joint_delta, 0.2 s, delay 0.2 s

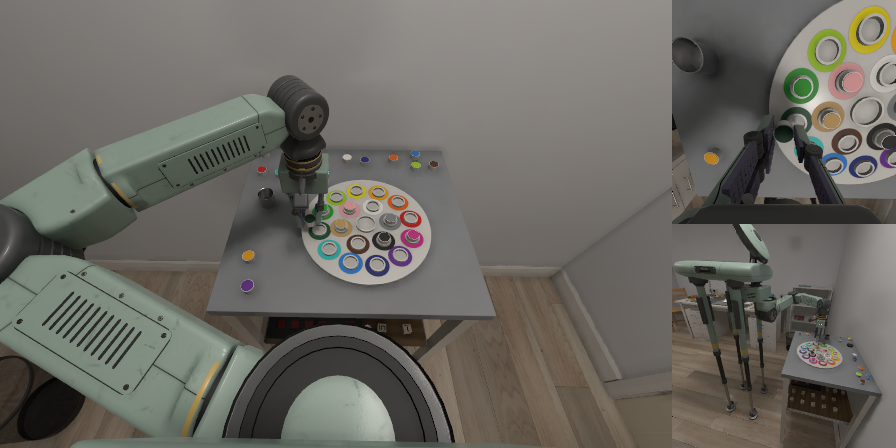R joints -74 100 80 126 77 93 126, 599 64 865, 0 1 -100, 0 -100 -1, 24. Torso joints 604. Base. Head 1 53. Camera 230 1 1325, 60 1 -80, 2 -100 0

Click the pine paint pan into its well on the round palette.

R524498510509505489470476 B500500500 E499500
